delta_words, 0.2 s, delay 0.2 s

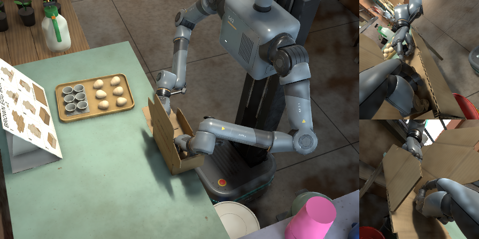R -17 1305 1050, -7 85 -52, -10 -53 -84, 0, tips 36 77 95, 29 109 121, 6 40 64, -13 38 59. L 72 1280 895, -13 99 -6, 51 2 -86, 31, tips 17 -23 124, 26 -70 124, 6 -70 125, -15 -71 121. Base. Camera 2080, 3 76 64, 100 -4 0

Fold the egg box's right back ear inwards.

R left 10 down 1 near 29 cw 2t500500500i500502499m500500500r500500500 L right 1 down 17 away 1 tipaway 1 close 1t503496500i501492502m500499500r500500500
